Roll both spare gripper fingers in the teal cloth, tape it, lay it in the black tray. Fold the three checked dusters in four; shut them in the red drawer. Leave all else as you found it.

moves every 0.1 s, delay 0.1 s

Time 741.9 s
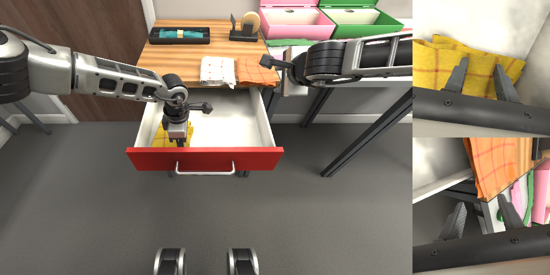C552 R553580370499567574499426567051e605515288 L479622340500600500501500400040e426531307 E500552

L500500500
hold
hold
hold
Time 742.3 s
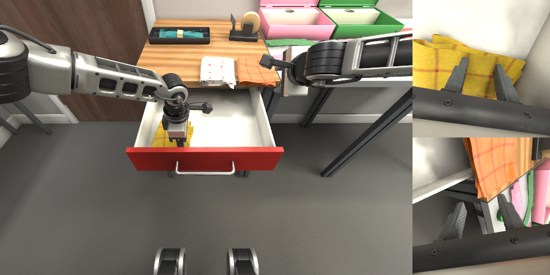C552 R553580370499567574499426567051e605515288 L479622340500600500501500400040e426531307 E500552

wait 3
L500501500
L500502500
hold
hold
L500502500
hold
hold
L500502500499500500497
hold
L500502500500500500497
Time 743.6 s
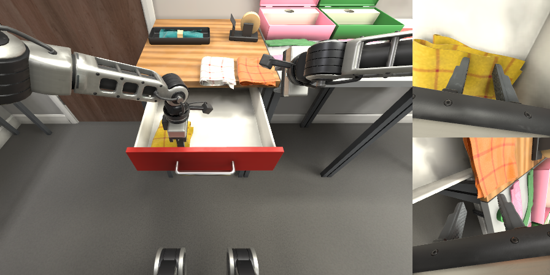C552 R553580370499567574499426567051e605515288 L479622340500600500501500400038e426532307 E500552

hold
L500503500500500500497
hold
L500502499500500500497
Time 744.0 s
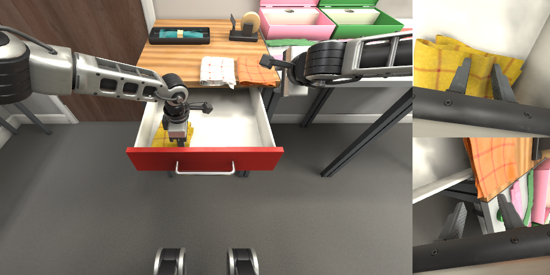C552 R553580370499567574499426567051e605515288 L479622340500600500501500400033e426532307 E500552

hold
L500502500500500500497
hold
L500503499499500500497
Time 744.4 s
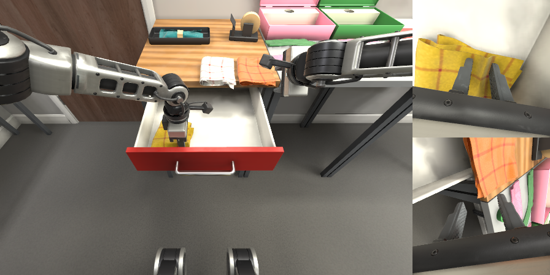C552 R553580370499567574499426567051e605515288 L479622340500600500501500400027e426532307 E500552

hold
L500502499500500500497
hold
L499503499500500501497
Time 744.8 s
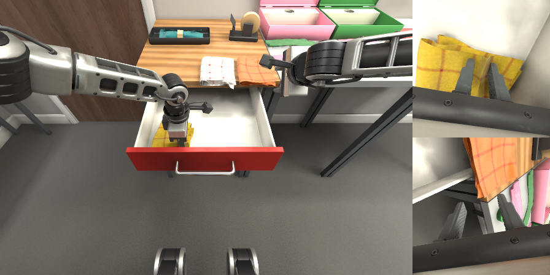C552 R553580370499567574499426567051e605515288 L479622340500600500501500400023e426532307 E500552

hold
L500502500499500500497
hold
L500503499500500500497
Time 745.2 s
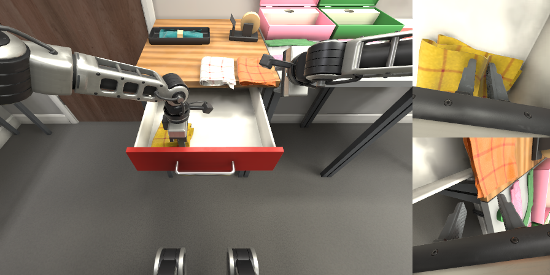C552 R553580370499567574499426567051e605515288 L479622340500600500501500400018e426532307 E500552

hold
L499502499500500500497
hold
L500502500500500500497
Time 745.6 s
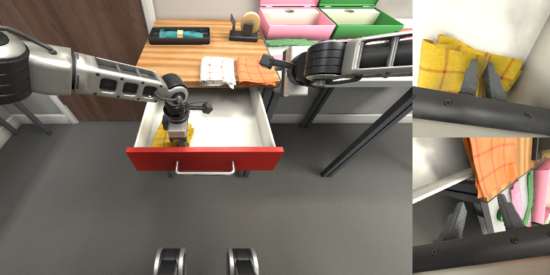C552 R553580370499567574499426567051e605515288 L479622340500600500501500400013e426532307 E500552

L500503500
L500503499499500500497
L499502499
L499502500500500501497
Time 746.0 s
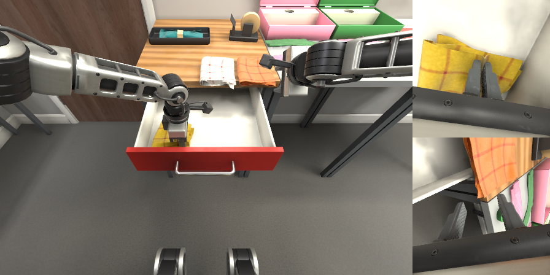C552 R553580370499567574499426567051e605515288 L479622340500600500501500400005e426532307 E500552

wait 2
L500503500
hold
L500502500500500500507
hold
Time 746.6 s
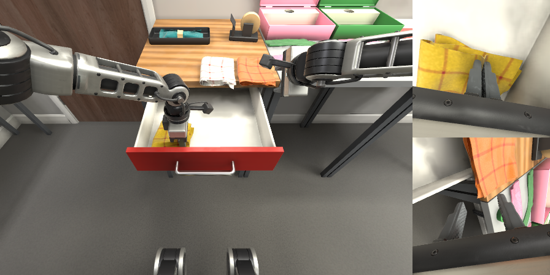C552 R553580370499567574499426567051e605515288 L479622340500600500502500400002e426532307 E500552

hold
hold
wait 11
L500502500500501500490
hold
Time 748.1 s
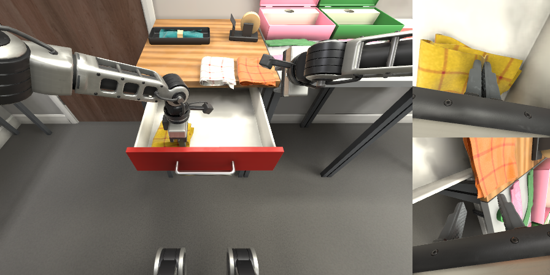C552 R553580370499567574499426567051e605515288 L479622340500600500501500400002e426532307 E500552

hold
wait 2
L500499500
L500497499
L500496499
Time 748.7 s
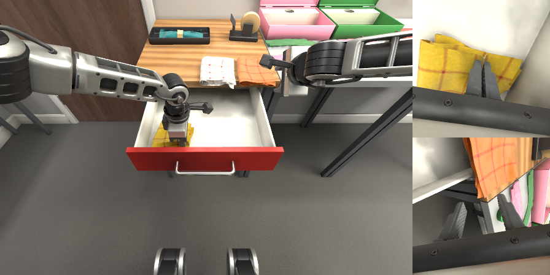C552 R553580370499567574499426567051e605515288 L479622340500600500501500400002e426532307 E500552

L499496499500499499500
L499496499
L500496499
L501496498
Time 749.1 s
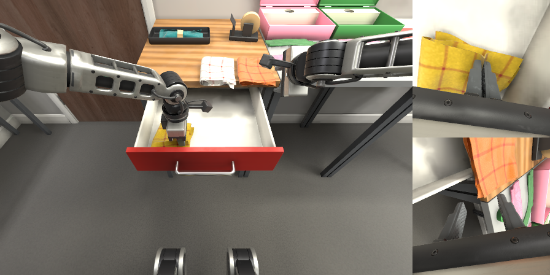C552 R553580370499567574499426567051e605515288 L479620340501600500502500400002e425530307 E500552

L501498497
L500499496
L500499495
L500499495
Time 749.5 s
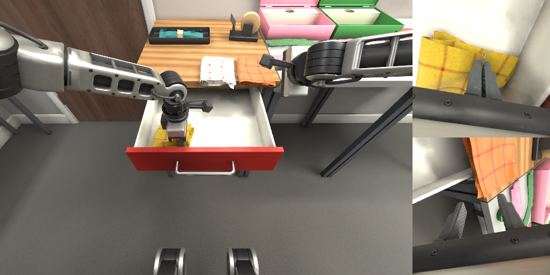C552 R553580370499567574499426567051e605515288 L479619338501600500502500400002e424530306 E500552

L500499496
L500499496
L500499496
L500500497
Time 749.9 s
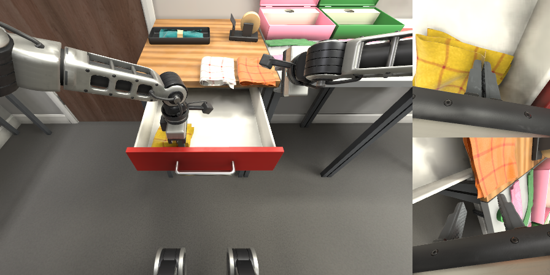C552 R553580370499567574499426567051e605515288 L479619336501600500502500400002e424529306 E500552

hold
hold
L500499500500500500540
L501498501500500501540
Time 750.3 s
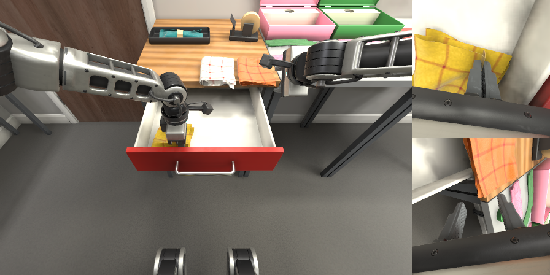C552 R553580370499567574499426567051e605515288 L479619336501600500502500400004e423529306 E500552

L501498501500500501533
L501498501
L500498501
L500498501499501500500
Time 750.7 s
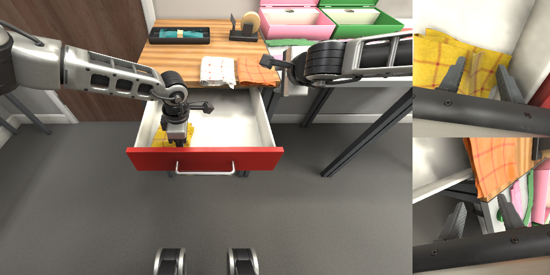C552 R553580370499567574499426567051e605515288 L480618336500600500502500400050e424528306 E500552

hold
L500500500500500500500
hold
hold
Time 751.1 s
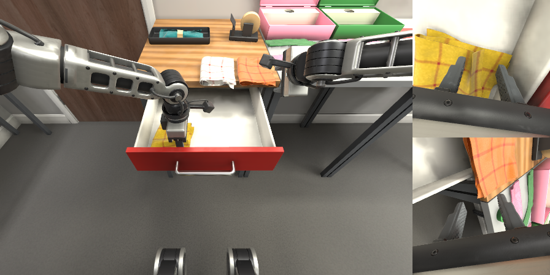C552 R553580370499567574499426567051e605515288 L480618336500600500501500400050e424528306 E500552

hold
L499488501501500500500
L499477502502500500500
L499472503503500500500
L499474503503500500500
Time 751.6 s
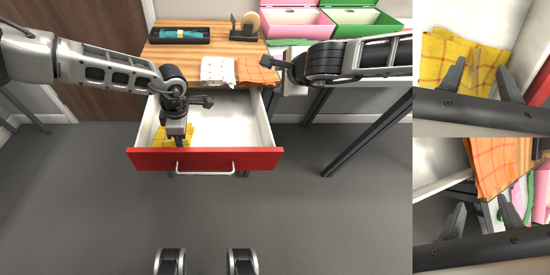C552 R553580370499567574499426567051e605515288 L479613337500600501501501400050e423525306 E500552

L499477505503500500500
L499479506504500500500
L500480507505500500500
L500481508505500500500
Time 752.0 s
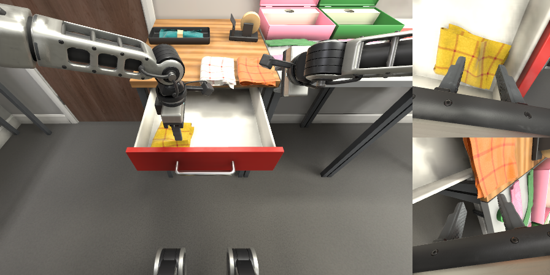C552 R553580370499567574499426567051e605515288 L479602339500600507501507400050e420519305 E500552

L500481508505500500500
L500482508505500500500
L500489505504500500500
hold
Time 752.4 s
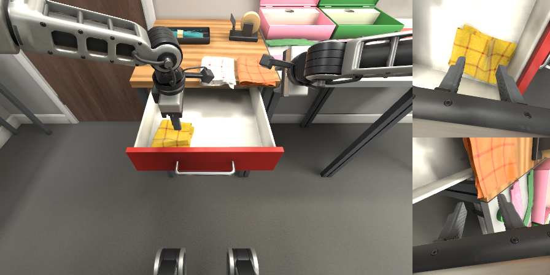C552 R553580370499567574499426567051e605515288 L479594342500599514501514401050e419514304 E500552

L500500500500500500500
hold
L500501500499500500490
L500508498498500500500
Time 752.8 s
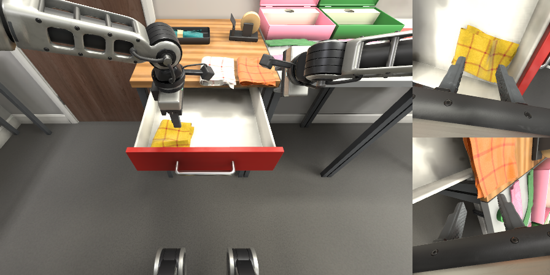C552 R553580370499567574499426567051e605515288 L479593342500599516501516401050e419514303 E500552

L501516496496500500500e505507503
L501520496494500500500e505509503
L501519496494500500500
L500520496494500500500
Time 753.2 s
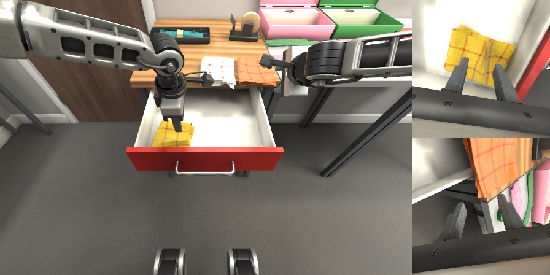C552 R553580370499568574499426568051e605515288 L479601341500600508501508400040e421518305 E500552

L500521496495500500500
L500522497496500500500
L500523498497500500500
L500525498498500500500
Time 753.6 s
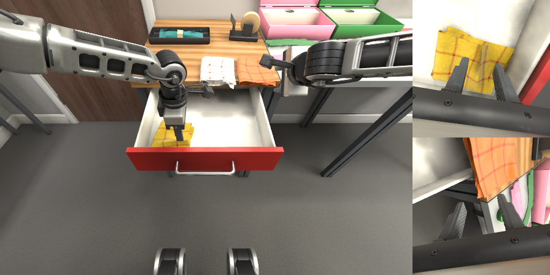C552 R553580370499567574499426567051e605515288 L479609340500600502501502400040e422523306 E500552

L500524499498500500500
L500515499
hold
hold
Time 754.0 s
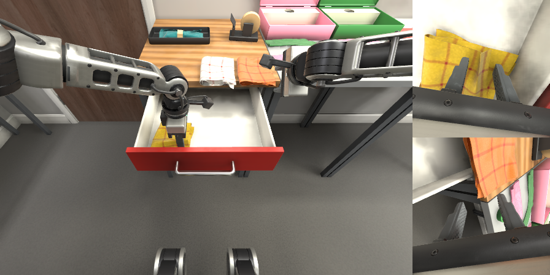C552 R553580370499568574499426568051e605515288 L479617339500600499501499400040e424529306 E500552

hold
L500504501
L500509501
L500512500501500500500
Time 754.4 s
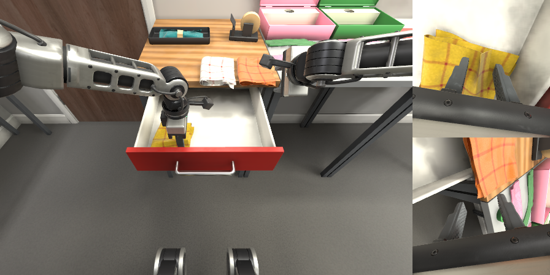C552 R553580370499567574499426567051e605515288 L479618339500600499501499400040e425529307 E500552

L500511500
hold
L500502500
hold
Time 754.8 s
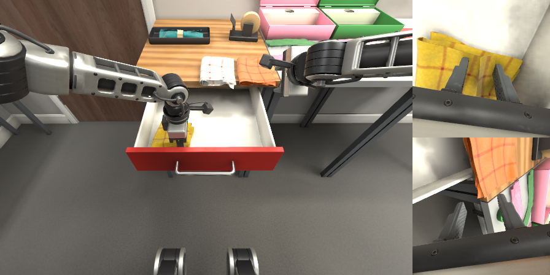C552 R553580370499567574499426567051e605515288 L479622339500600500501500400040e425531307 E500552

hold
L500500500500500500496
hold
L500500500500500500496
hold
L500500500500500500496
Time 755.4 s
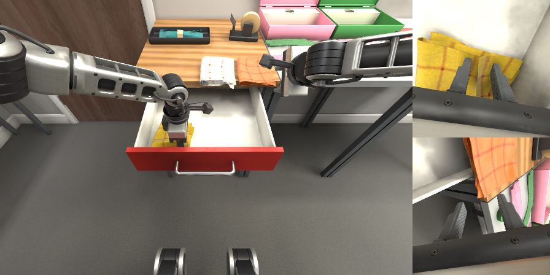C552 R553580370499567574499426567051e605515288 L479622339500600500501500400031e425531307 E500552

hold
L500500500500500500496
hold
L500500500500500500496
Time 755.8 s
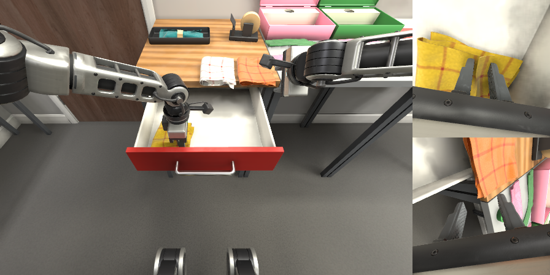C552 R553580370499567574499426567051e605515288 L479622339500600500501500400023e425531307 E500552

hold
L500500500500500500496
hold
L500500500500500500495
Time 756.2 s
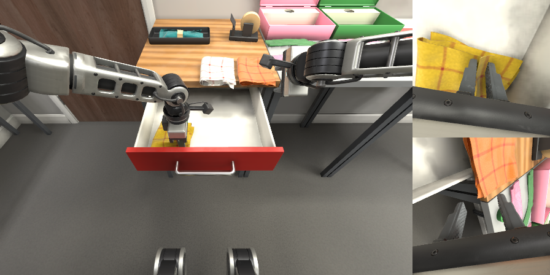C552 R553580370499567574499426567051e605515288 L479622339500600500501500400015e425531307 E500552

hold
L500500500500500500497
hold
L500500500500500500497
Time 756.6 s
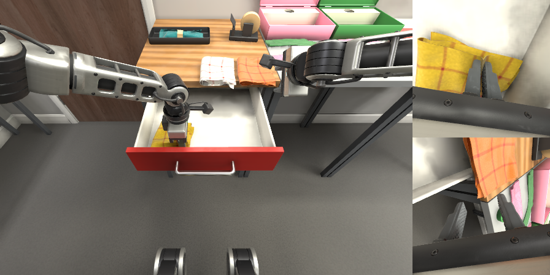C552 R553580370499567574499426567051e605515288 L479622339500600500501500400005e425531307 E500552

hold
hold
hold
hold
L500500500500500500505
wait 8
L500498499497500500500
L500496498493501499500
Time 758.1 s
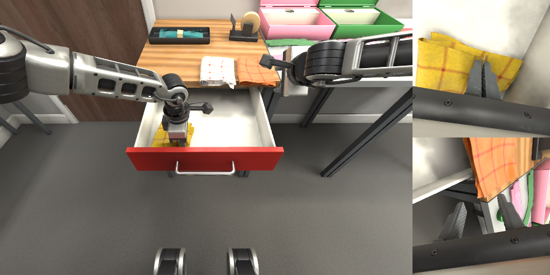C552 R553580370499567574499426567051e605515288 L479622339500600500501500400003e425531307 E500552

L500495497492501499500
L501495497492500500500
L501495497492500500500
L501495497492500500500
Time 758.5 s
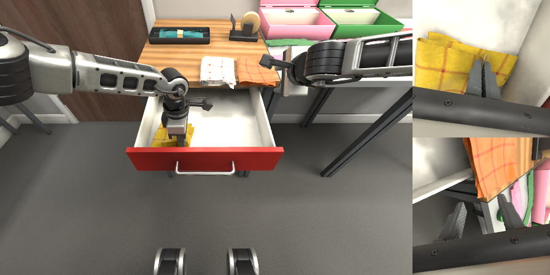C552 R553580370499567574499426567051e605515288 L479620338500599490500490401003e426533307 E500552

L501496497491500500500
L500497496490500500500
L500497495490500500500
L501497495490500500500
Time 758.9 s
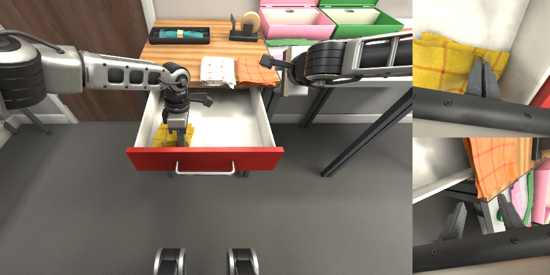C552 R553580370499568574499426567051e605515288 L480618337501597476500476403003e429535307 E500552

L501498495489500500500
L500498495489500500500
L500497495490500500500
L500497495491500500500
